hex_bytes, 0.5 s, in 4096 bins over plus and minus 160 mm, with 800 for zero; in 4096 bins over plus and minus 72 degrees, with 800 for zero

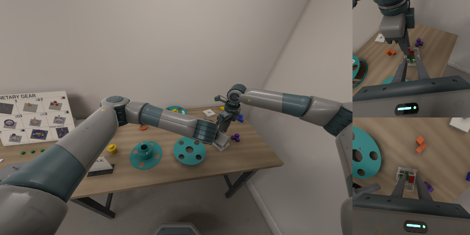R 275 532 472, 0 100 0, 81 0 58, 36. L 222 478 394, 49 71 50, 71 1 -70, 30. Base. Head 0 41. Camera 610, 0 66 75, 100 0 0

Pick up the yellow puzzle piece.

988AD46737E1941853B8E800800800800800800C4B800800800800800
